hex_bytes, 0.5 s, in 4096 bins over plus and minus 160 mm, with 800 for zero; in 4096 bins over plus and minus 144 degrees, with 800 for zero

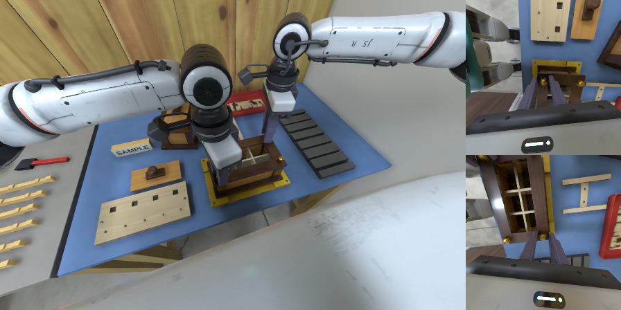R 108 362 345, 0 100 0, -4 0 100, 30. L -35 362 198, 0 100 0, -48 0 88, 30. Base. Head -19 54. Camera 1339, 0 81 59, 100 0 0

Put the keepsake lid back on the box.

71779A5A27FF8016249CE92291462F7FF7FE69D8B2800800800800800
